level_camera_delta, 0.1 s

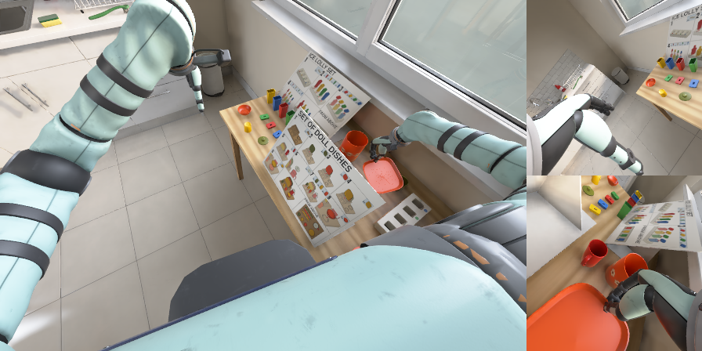R 432 579 420, 13 94 -32, -28 35 90, 0, tips 13 35 104, 17 43 104, 4 43 104. L -156 301 408, 0 100 0, 33 0 -94, 81, tips 13 10 103, 18 -89 104, 3 -89 105. Base. Camera 727, 1 86 51, 100 -2 0

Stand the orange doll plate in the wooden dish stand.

R498472501515517503500t506535476i499477486m500487492 L500500500500500500500 B500500500
